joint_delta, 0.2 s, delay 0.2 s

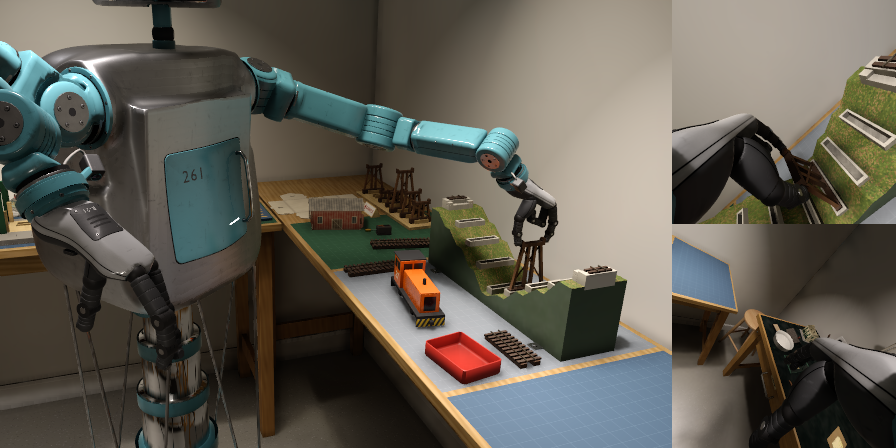R joints 11 132 -31 129 85 -17 42, 372 -429 307, 0 0 -100, 100 0 0, 96, tips 15 -12 123, 21 106 124, 4 106 125. L joints 65 46 -59 64 34 -74 66, 607 472 174, -1 1 -100, -67 -74 0, 38, tips 15 -10 125, 15 -81 125, 6 -45 63. Torso joints 396. Base. Camera 804 -801 608, -44 84 -32, 88 47 2

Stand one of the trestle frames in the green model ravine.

L504504502509502490498508t500507500i500493500m500500502 B500500500
